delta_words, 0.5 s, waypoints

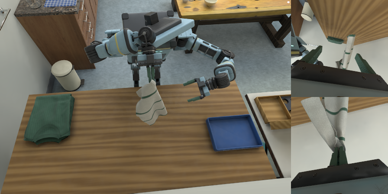R 33 657 460, 10 55 -83, 99 0 12, 3. L 266 894 539, -87 48 -10, 11 1 -99, 106. Base. Camera 1172, 1 87 49, 100 -1 0

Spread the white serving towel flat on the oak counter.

R right 14 down 15 near 7 tipaway 1 open 2 L right 11 down 5 near 4 tipnear 1 tipleft 4 open 4 B500500500
